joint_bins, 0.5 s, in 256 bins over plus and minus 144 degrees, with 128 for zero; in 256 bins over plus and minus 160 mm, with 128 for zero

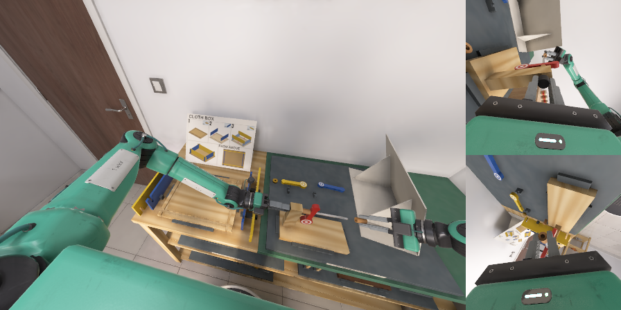R joints 51 90 -79 114 137 -33 -123, 468 -377 179, 36 70 -62, -83 -6 -55, 16. L joints 78 24 -123 102 -116 -32 74, 462 -111 173, 1 -100 -3, -31 -3 95, 22. Torso joints 724. Base. Camera 135 16 720, 71 16 -68, 22 -98 0

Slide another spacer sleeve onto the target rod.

127 127 127 128 132 130 124 0 128 128 128 128 128 128 128 1 128 128 128 128
